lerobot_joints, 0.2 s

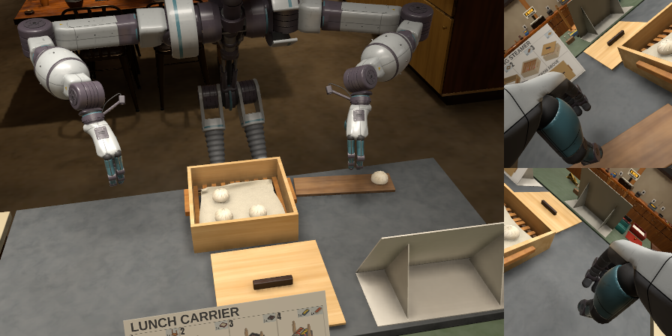R joints -7 95 29 116 78 -49 22, 641 -467 205, 0 0 -100, 98 20 0, 24, tips 21 35 153, 30 80 155, 6 80 154. L joints 110 72 -92 124 58 -56 47, 653 284 151, 0 -1 -100, -97 25 0, 69, tips 21 -13 153, 30 -102 155, 6 -103 155. Torso joints 443. Base. Camera 2047 -291 1125, -82 14 -56, 20 98 -4
{"right_j1.pos": -6.9, "right_j2.pos": 94.7, "right_j3.pos": 28.6, "right_j4.pos": 115.8, "right_j5.pos": 78.3, "right_j6.pos": -48.6, "right_j7.pos": 22.0, "right_grip.pos": 20, "right_thumb_x.pos": 21.3, "right_thumb_y.pos": 35.5, "right_thumb_z.pos": 153.0, "right_index_x.pos": 29.8, "right_index_y.pos": 80.0, "right_index_z.pos": 154.5, "right_middle_x.pos": 6.0, "right_middle_y.pos": 80.3, "right_middle_z.pos": 154.4, "left_j1.pos": 109.9, "left_j2.pos": 72.5, "left_j3.pos": -92.0, "left_j4.pos": 123.9, "left_j5.pos": 57.8, "left_j6.pos": -55.9, "left_j7.pos": 46.7, "left_grip.pos": 58, "left_thumb_x.pos": 21.1, "left_thumb_y.pos": -13.5, "left_thumb_z.pos": 153.3, "left_index_x.pos": 29.9, "left_index_y.pos": -102.5, "left_index_z.pos": 154.8, "left_middle_x.pos": 6.0, "left_middle_y.pos": -103.0, "left_middle_z.pos": 154.6, "t1.pos": 443.4, "forward.pos": 0.0, "left.pos": 0.0, "turn_left.pos": 0.0}

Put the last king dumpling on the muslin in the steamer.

{"right_j1.pos": -6.9, "right_j2.pos": 94.8, "right_j3.pos": 28.6, "right_j4.pos": 115.8, "right_j5.pos": 78.2, "right_j6.pos": -48.7, "right_j7.pos": 22.1, "right_grip.pos": 20, "right_thumb_x.pos": 21.2, "right_thumb_y.pos": 36.2, "right_thumb_z.pos": 153.3, "right_index_x.pos": 29.9, "right_index_y.pos": 79.9, "right_index_z.pos": 154.6, "right_middle_x.pos": 6.0, "right_middle_y.pos": 80.9, "right_middle_z.pos": 154.2, "left_j1.pos": 108.6, "left_j2.pos": 77.9, "left_j3.pos": -91.2, "left_j4.pos": 124.0, "left_j5.pos": 58.4, "left_j6.pos": -54.5, "left_j7.pos": 45.2, "left_grip.pos": 58, "left_thumb_x.pos": 21.2, "left_thumb_y.pos": -13.2, "left_thumb_z.pos": 153.3, "left_index_x.pos": 29.8, "left_index_y.pos": -102.7, "left_index_z.pos": 154.8, "left_middle_x.pos": 6.0, "left_middle_y.pos": -103.2, "left_middle_z.pos": 154.7, "t1.pos": 443.4, "forward.pos": 0.0, "left.pos": 0.0, "turn_left.pos": 0.0}
